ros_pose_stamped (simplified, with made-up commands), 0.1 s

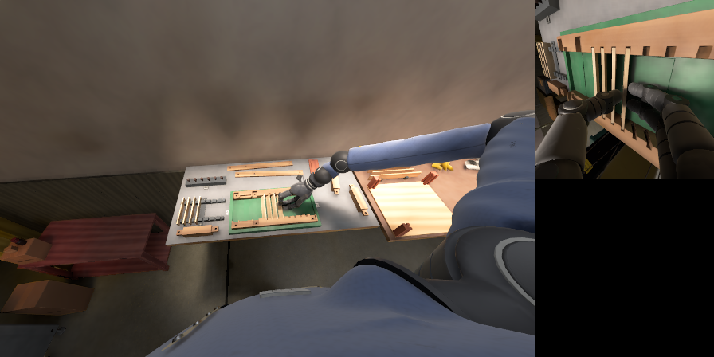R 572 -227 48, 11 60 -80, -14 -78 -61, 8, tips 0 -16 176, 15 15 177, -15 15 177. Base. Head -15 50. Camera 130 -29 837, 61 -16 -77, -26 -97 0
pose: {position: {x: 0.5720, y: -0.2268, z: 0.0481}, orientation: {x: -0.944, y: 0.084, z: -0.031, w: 0.318}}
gripper: {position: 0.0081}
thumb: {thumb_x: 0.0000, thumb_y: -0.0158, thumb_z: 0.1755}
index: {index_x: 0.0152, index_y: 0.0149, index_z: 0.1775}
middle: {middle_x: -0.0152, middle_y: 0.0148, middle_z: 0.1774}
base: {forward: 0.0000, left: 0.0000, turn_left: 0.000}
head: {pan: -0.264, tilt: 0.881}

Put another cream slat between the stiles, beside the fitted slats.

pose: {position: {x: 0.5710, y: -0.2343, z: 0.0668}, orientation: {x: -0.945, y: 0.085, z: -0.030, w: 0.314}}
gripper: {position: 0.0108}
thumb: {thumb_x: 0.0000, thumb_y: -0.0168, thumb_z: 0.1760}
index: {index_x: 0.0152, index_y: 0.0151, index_z: 0.1774}
middle: {middle_x: -0.0152, middle_y: 0.0159, middle_z: 0.1775}
